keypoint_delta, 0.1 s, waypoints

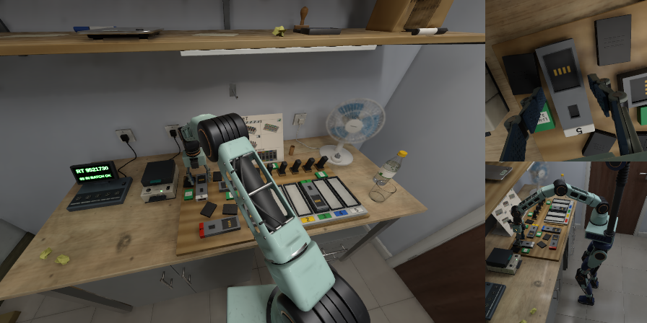R -219 632 565, 0 100 0, 98 0 20, 72. Base. Camera 703, 0 67 75, 100 0 0

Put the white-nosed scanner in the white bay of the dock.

R502511500498500500498501501 B500500500
